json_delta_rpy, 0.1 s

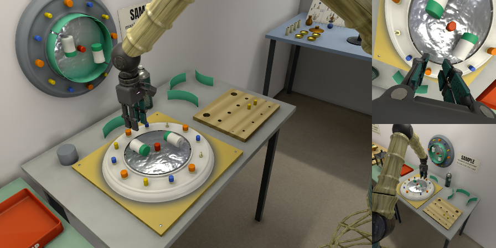R 840 -301 110, 0 0 -100, 43 90 0, 33. Base. Camera 577 495 691, 9 -80 -59, -100 -9 -3

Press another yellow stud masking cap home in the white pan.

{"arm": {"position": {"x": -19.6, "y": -12.6, "z": 1.0}}}
